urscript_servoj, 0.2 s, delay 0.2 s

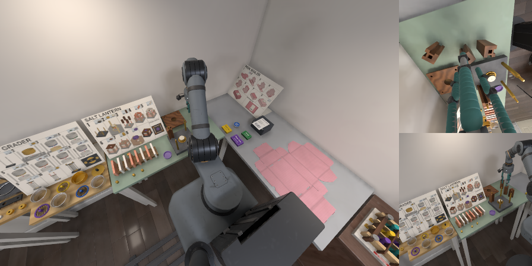R joints 5 19 48 81 -16 59 24, 619 -191 140, 0 0 -100, -89 -45 0, 56. Torso joints 875. Base. Camera 3 130 839, 50 -31 -81, -52 -85 0
servoj([0.0878, 0.3267, 0.8430, 1.4163, -0.2791, 1.0345, 0.4140])
rq_move(144)
set_torso([0.875])
set_base([0.000, 0.000, 0.0000])

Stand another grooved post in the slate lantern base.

servoj([0.0813, 0.3366, 0.8578, 1.4310, -0.2673, 0.9886, 0.4265])
rq_move(145)
